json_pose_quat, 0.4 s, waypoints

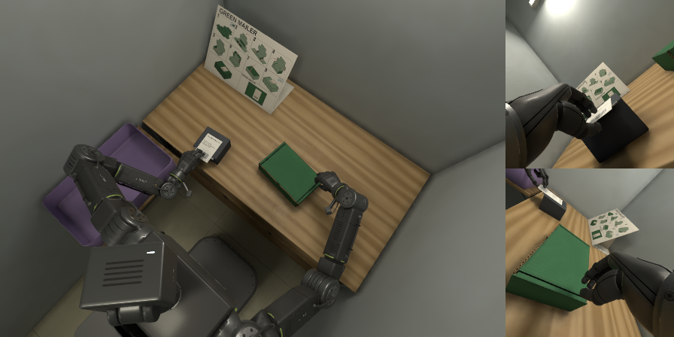R 626 -107 148, 6 14 -99, 37 92 15, 6, tips 13 30 104, 20 49 105, 5 48 105, -8 34 56, -18 33 50. L 407 339 103, 72 11 -69, -68 -11 -72, 16, tips 13 -25 105, 20 -53 106, 5 -54 105, -8 -34 55, -18 -33 50. Base. Camera 228 -99 1223, 24 20 -95, 66 -75 1
{"right": {"position": [0.626, -0.107, 0.148], "rotation": [0.014, 0.188, 0.979, 0.076], "gripper": 0.006, "thumb": [0.013, 0.030, 0.104], "index": [0.020, 0.049, 0.105], "middle": [0.005, 0.048, 0.105], "ring": [-0.008, 0.034, 0.056], "little": [-0.018, 0.033, 0.050]}, "left": {"position": [0.407, 0.339, 0.103], "rotation": [0.298, -0.698, 0.598, -0.257], "gripper": 0.016, "thumb": [0.013, -0.025, 0.105], "index": [0.020, -0.053, 0.106], "middle": [0.005, -0.054, 0.105], "ring": [-0.008, -0.034, 0.055], "little": [-0.018, -0.033, 0.050]}, "base": [0.000, 0.000, 0.000]}

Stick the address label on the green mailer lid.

{"right": {"position": [0.626, -0.107, 0.149], "ring": [-0.009, 0.034, 0.056], "little": [-0.018, 0.033, 0.051]}, "left": {"gripper": 0.001, "thumb": [0.013, -0.033, 0.105], "index": [0.020, -0.043, 0.106], "middle": [0.005, -0.046, 0.105], "little": [-0.017, -0.033, 0.050]}}
